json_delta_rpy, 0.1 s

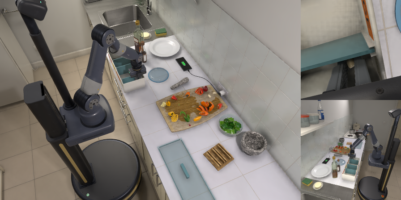R 423 196 46, 0 0 -100, 100 1 0, 14. Base. Camera 118 -925 1226, 21 60 -77, 93 -37 -4

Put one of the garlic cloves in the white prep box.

{"arm": {"position": {"x": 0.4, "y": 0.0, "z": -8.0}, "grip": 0.09}}
